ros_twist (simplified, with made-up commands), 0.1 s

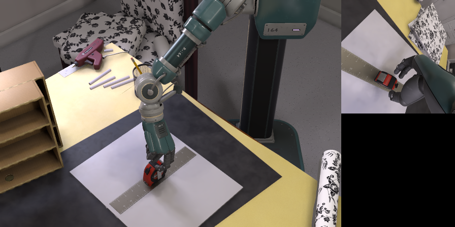R 567 -386 97, -4 -33 -94, 75 61 -24, 39, tips 15 19 124, 24 75 125, 6 72 125, -10 43 57, -22 41 51. Camera 1496 -275 1209, -70 -5 -71, -4 100 -3

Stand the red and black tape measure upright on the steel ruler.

twist: {linear: {x: -0.085, y: 0.038, z: 0.192}, angular: {x: 0.00, y: 0.00, z: 0.00}}
gripper: {position: 0.066}
thumb: {thumb_x: 0.000, thumb_y: -0.045, thumb_z: 0.000}
index: {index_x: 0.000, index_y: 0.047, index_z: 0.000}
middle: {middle_x: 0.000, middle_y: 0.049, middle_z: 0.000}
ring: {ring_x: 0.000, ring_y: 0.000, ring_z: 0.000}
little: {little_x: -0.001, little_y: -0.004, little_z: 0.019}
